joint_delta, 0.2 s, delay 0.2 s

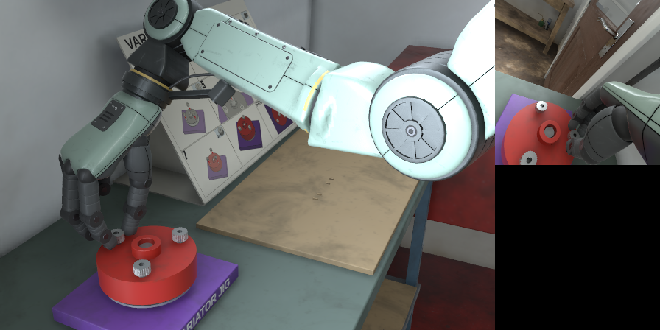R joints 13 32 70 37 -94 -77, 681 -13 894, 1 0 -100, 36 93 0, 14, tips 19 39 149, 31 73 150, 8 72 150, -14 49 79. Torso joints 704. Camera 238 451 1278, 44 -79 -43, -88 -48 0

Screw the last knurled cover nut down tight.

R500517467504485464486t502517494i499493498m500493497r500500497
